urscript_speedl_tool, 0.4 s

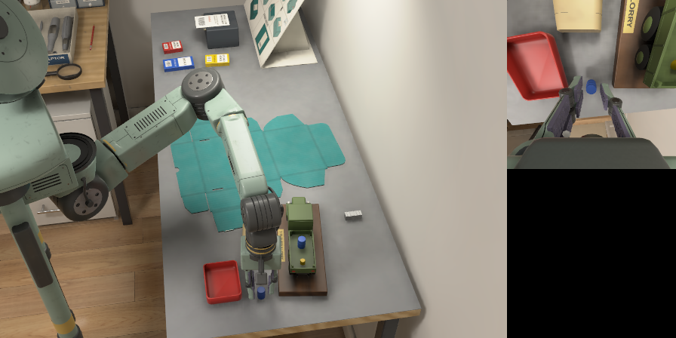R -3 1146 808, 0 100 0, 100 0 0, 30. Base. Camera 1183, -1 69 72, 100 2 0

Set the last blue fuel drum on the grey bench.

speedl(in_tool([0.009, 0.008, -0.069, 0.00, 0.00, 0.00]), a=5)
rq_move(191)
set_base([0.000, 0.000, 0.000])
